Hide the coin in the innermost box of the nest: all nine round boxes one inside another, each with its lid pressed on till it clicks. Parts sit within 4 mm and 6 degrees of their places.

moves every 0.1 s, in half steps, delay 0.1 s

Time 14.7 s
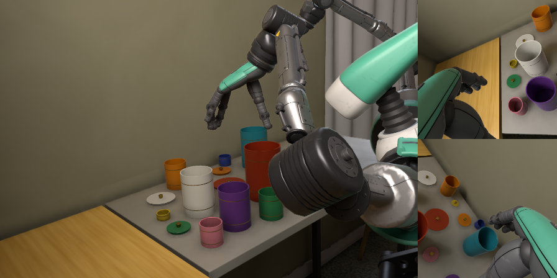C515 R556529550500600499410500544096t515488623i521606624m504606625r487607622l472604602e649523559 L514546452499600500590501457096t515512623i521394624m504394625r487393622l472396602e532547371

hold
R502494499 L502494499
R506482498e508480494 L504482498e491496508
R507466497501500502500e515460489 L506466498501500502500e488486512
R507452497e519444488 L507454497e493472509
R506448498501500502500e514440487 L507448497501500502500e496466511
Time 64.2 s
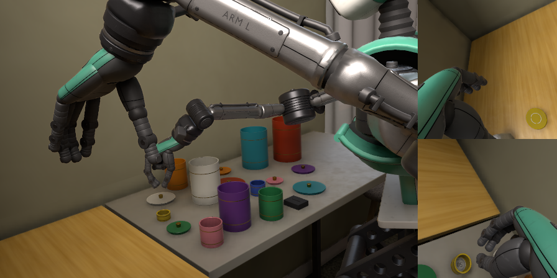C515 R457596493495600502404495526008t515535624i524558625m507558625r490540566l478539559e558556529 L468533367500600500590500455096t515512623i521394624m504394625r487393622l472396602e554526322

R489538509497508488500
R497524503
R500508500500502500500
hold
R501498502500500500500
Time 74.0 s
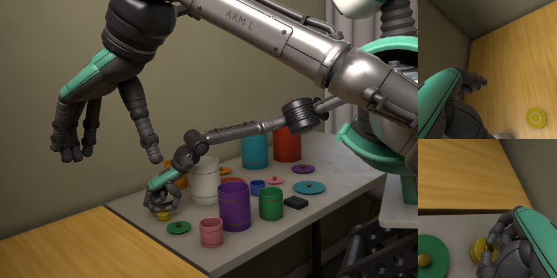C515 R458617494498600498400498500002t517534605i518557607m506545563r489543556l478542551e561562529 L469533367500600500590500455096t515512623i521394624m504394625r487393622l472396602e554526322

R504472500502498499500
R520454500502492499500
R541442500500484500500e521480545
R561436500500474500500
R574432499500466500500
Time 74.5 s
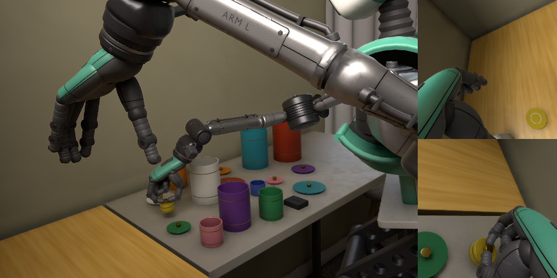C515 R464607494499600499400499492002t517534606i518557608m506545563r489543556l478542551e566559537 L468533367500600500590500455096t515512623i521394624m504394625r487393622l472396602e554526322

R583430501501464502500
R590436507500464500500
R594444516500466500500
R595454525500468500500
R596470535499472498500
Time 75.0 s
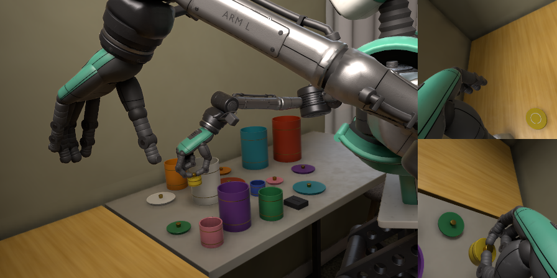C515 R486590496497600499408497462002t517534606i518557608m506545563r489543556l478542551e583555553 L468533367500600500590500455096t515512623i521394624m504394625r487393622l472396602e554526322

R596484546499476498500
R593502554499480498500e599480543
R589518560499482498500
R581532563497484499500
R576542565497486499500
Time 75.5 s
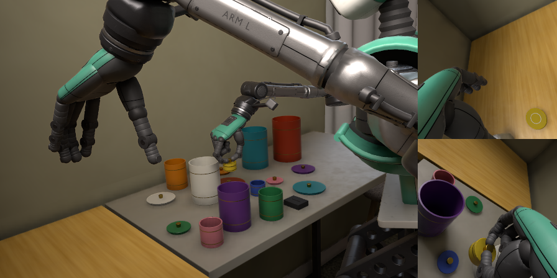C515 R510590509497600499417497445002t517534606i518557608m506545563r489543556l478542551e609550563 L468533367500600500590500455096t515512623i521394624m504394625r487393622l472396602e554526322

R569548564499486498500
R559548557500488500500
R544540542500492500500
R529530527
R513516514499498498500
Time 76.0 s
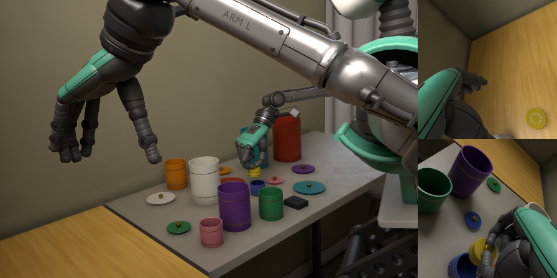C515 R526601523497600498423496437002t517534606i518557608m506545563r489543556l478542551e626546564 L468533367500600500590500455096t515512623i521394624m504394625r487393622l472396602e554526322

hold
hold
hold
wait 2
R501500497
hold
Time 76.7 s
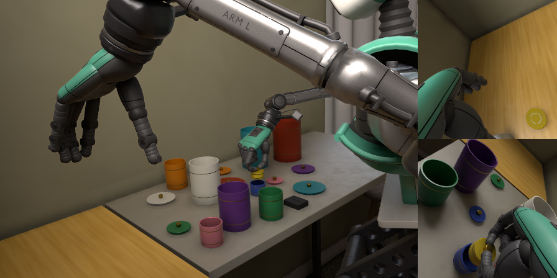C515 R527603525497600497423496436002t517534606i518557608m506545563r489543556l478542551e626547564 L468533367500600500590500455096t515512623i521394624m504394625r487393622l472396602e554526322

hold
hold
R499504503
R498510505498500501500
R498516505
R499518503
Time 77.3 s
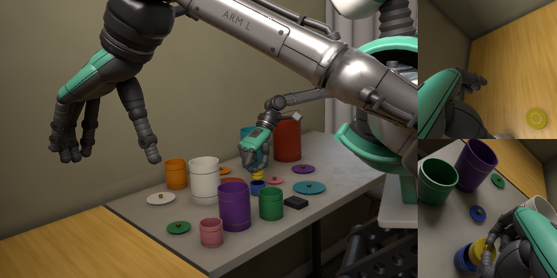C515 R527604525497600496423496436002t517534606i519557608m506545563r489543556l478542551e626547564 L468533367500600500590500455096t515512623i521394624m504394625r487393622l472396602e554526322

R500518500
R500520500
R500524500
R498526501
R499524503
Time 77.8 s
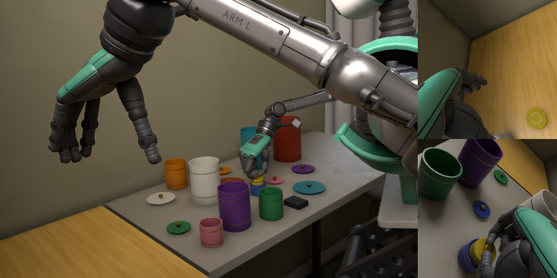C515 R526610525497600496423495436002t517534606i519557608m506545563r489543556l478542551e625549563 L468533367500600500590500455096t515512623i521394624m504394625r487393622l472396602e554526322

R501518502
R502510499
hold
hold
Rt501505498i501494497
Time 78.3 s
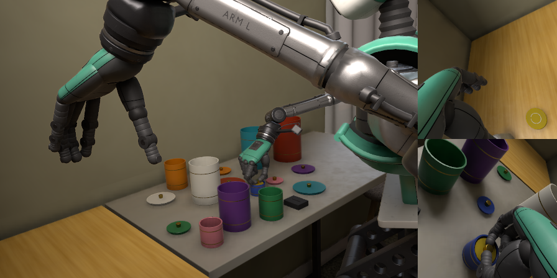C515 R526614525497600497423496436002t517534606i519557608m506545563r489543556l478542551e625550563 L468533367500600500590500455096t515512623i521394624m504394625r487393622l472396602e554526322

R500498500t501500500i500499500
Rt500499500i500501500
R500498500t500498500i500502500
Rt499497499i500502499
Rt500498500
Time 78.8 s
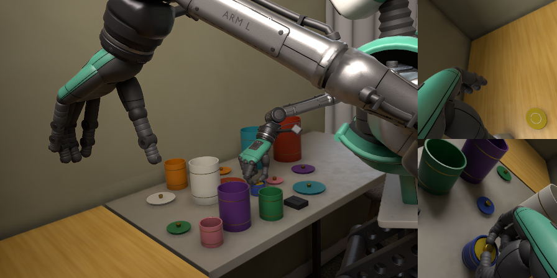C515 R526613525497600497423496436005t518532606i518560608m506545563r489543556l478542551e625550563 L468533367500600500590500455096t515512623i521394624m504394625r487393622l472396602e554526322

hold
Ri500502500m500499503r500499502l500499502
R500494500
R500486500t500501500
R500478500m500500503r500500502l500500502
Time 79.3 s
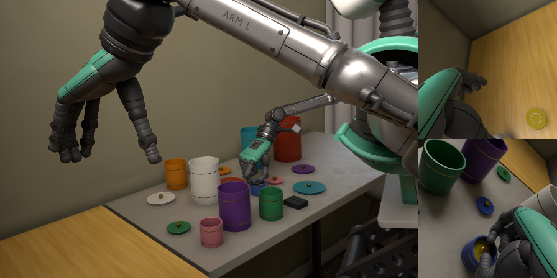C515 R526612525497600496423495436007t518531606i518562608m506544566r490542558l478541553e625550563 L468533367500600500590500455096t515512623i521394624m504394625r487393622l472396602e554526322

R500472500m500500505r500500503
R500476500m500500506r500500504l501498503
Rm500500505l501498504
R500496500r500500502l501500502
Rm500500502r500500502l501500502
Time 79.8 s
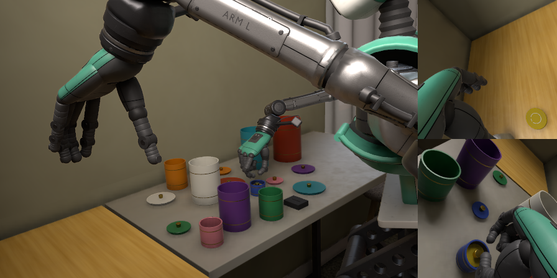C515 R526608525497600497423495436006t518532606i518562608m506544573r490542563l478540557e625548564 L468533367500600500590500455096t515512623i521394624m504394625r487393622l472396602e554526322

hold
R499492498t500494500i499506500
R496478495500498500500r500499501l500500501
R487470484500492500500i499504500l500500501
R473470468500486500500r500499501e460508502
R460484447500484500500r500499501e438518498
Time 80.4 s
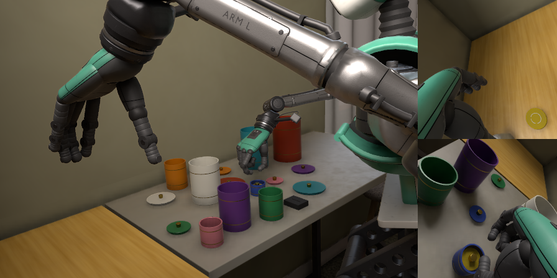C515 R524603523497600496426495433015t518526606i517567608m506544574r490541565l479539559e621549564 L468533367500600500590500455096t515512623i521394624m504394625r487393622l472396602e554526322

R450508430502486499500
R448528424502488499500
R447542431500492500500
R457546451501494502500
R473542472501494502500
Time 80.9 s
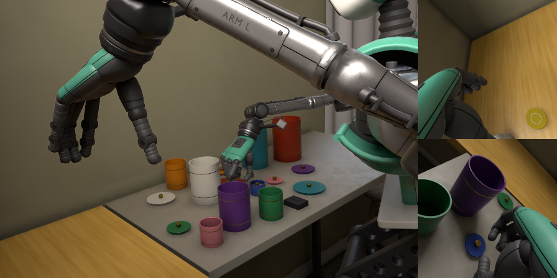C515 R511608505498600497433496425015t518526606i517567608m506544574r490540566l479539559e602559559 L468533367500600500590500455096t515512623i521394624m504394625r487393622l472396602e554526322

R486528488
R496512495
hold
hold
hold
